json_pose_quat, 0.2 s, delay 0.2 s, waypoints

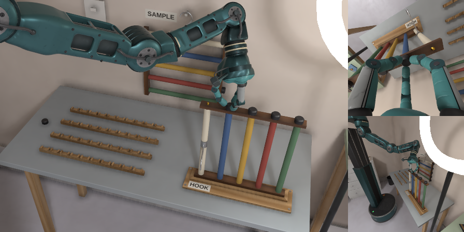R 618 -141 1070, 1 1 -100, 32 95 1, 18, tips 0 -18 151, 15 9 152, -15 8 152. Base. Camera -49 -744 1759, 47 61 -64, 80 -59 2
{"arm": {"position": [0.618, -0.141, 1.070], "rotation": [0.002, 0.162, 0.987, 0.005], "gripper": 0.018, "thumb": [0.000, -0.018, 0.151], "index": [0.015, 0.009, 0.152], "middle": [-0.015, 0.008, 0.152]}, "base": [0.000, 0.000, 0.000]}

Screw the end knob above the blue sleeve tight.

{"arm": {"position": [0.618, -0.140, 1.070], "rotation": [-0.002, 0.219, 0.976, 0.002], "gripper": 0.002, "thumb": [0.000, -0.014, 0.150], "index": [0.011, 0.006, 0.148], "middle": [-0.009, 0.005, 0.149]}}
